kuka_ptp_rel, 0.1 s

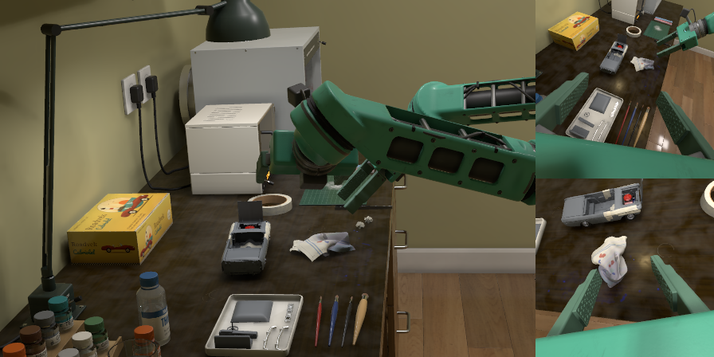R joints 10 -61 47 98 39 -51 157, 388 -234 84, 69 18 -70, 24 -97 0, 74. L joints 16 -29 43 95 101 -120 141, 422 143 253, 28 -81 -51, -96 -26 -12, 104. Torso joints 502. Base. Camera 258 1302 606, 17 -94 -29, -98 -16 -7

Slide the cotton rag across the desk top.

R: PTP_REL {A1 1.28, A2 -1.85, A3 -0.73, A4 3.88, A5 1.07, A6 -2.05, A7 -0.18}
R: GRIP(80.7)
L: PTP_REL {A1 0.00, A2 0.06, A3 0.01, A4 -0.04, A5 0.01, A6 -0.01, A7 0.01}
